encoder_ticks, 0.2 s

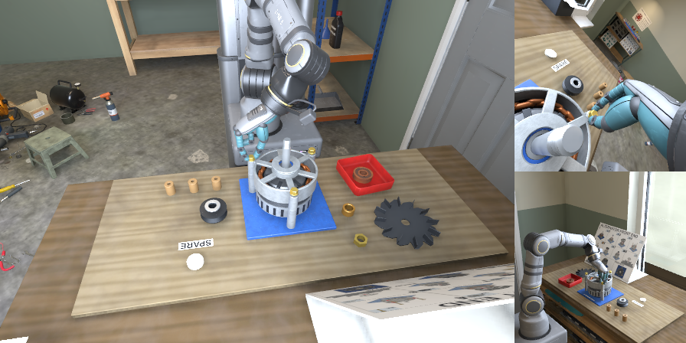R joints 22 3 28 107 -39 80 108, 417 -73 128, 0 0 -100, -4 -100 0, 2, tips 12 29 104, 16 49 106, 6 38 53. Torso joints 405. Base. Camera 913 -127 527, -74 10 -67, 14 99 -1
2301,2081,2371,3260,1609,2959,3281,2,12,29,104,16,49,106,6,38,53,405,0,0,2048

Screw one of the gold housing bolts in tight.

2301,2081,2371,3260,1608,2958,3281,0,20,43,99,16,32,99,6,38,53,405,0,0,2048
